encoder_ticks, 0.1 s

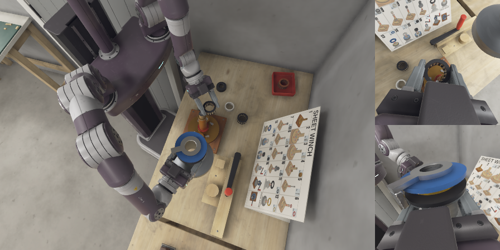R joints 28 52 23 76 -115 -98 25, 465 -176 319, 2 100 -7, 100 -2 1, 74. L joints -25 18 29 130 0 -42 -3, 418 18 257, 63 -30 -71, -46 -89 -4, 51. Torso joints 892. Base. Camera 619 -305 1033, -28 26 -92, 84 54 -11
2363,2644,2308,2916,734,929,2332,74,1760,2258,2383,3526,2046,1565,2015,51,892,0,0,2048

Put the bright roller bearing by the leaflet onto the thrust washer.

2362,2640,2308,2919,737,927,2333,65,1701,2275,2409,3525,2059,1524,2040,41,892,0,0,2048
